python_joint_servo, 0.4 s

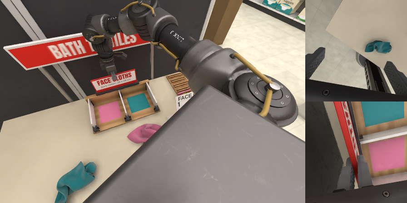R joints 94 20 -116 58 -71 16 63, 650 -280 191, 0 -1 -100, -92 39 0, 8. L joints 150 35 -141 92 -81 45 129, 496 394 526, 0 0 -100, 0 -100 0, 110. Torso joints 861. Base. Head -45 55. Camera 101 -51 725, 41 -41 -82, -71 -71 0
right.servo_j([1.644, 0.344, -2.030, 1.007, -1.239, 0.281, 1.100])
right.gripper.move(0.008)
left.servo_j([2.615, 0.603, -2.466, 1.605, -1.414, 0.788, 2.250])
left.gripper.move(0.110)
torso.move(0.861)
base.move(0.000, 0.000, 0.000)
head.move(-0.785, 0.960)

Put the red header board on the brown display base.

right.servo_j([1.625, 0.343, -2.030, 0.999, -1.222, 0.270, 1.096])
right.gripper.move(0.000)
left.servo_j([2.616, 0.603, -2.466, 1.606, -1.414, 0.788, 2.250])
head.move(-0.784, 0.960)
